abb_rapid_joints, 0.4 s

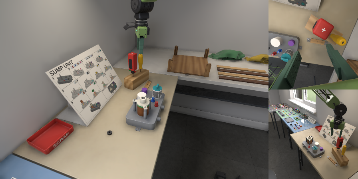R joints 13 45 86 1 46 -62, 949 -203 251, 6 0 -100, 74 -67 4, 63. Torso joints 761. Camera 387 480 546, 56 -63 -53, -75 -66 -2
MoveAbsJ [13.1,44.9,85.8,1.4,46.1,-62.3], vmax, fine, tool0;
g_MoveTo 62.5;
Set_torso [761.2];

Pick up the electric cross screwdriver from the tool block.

MoveAbsJ [12.3,48.1,78.1,0.2,52.7,-30.2], vmax, fine, tool0;
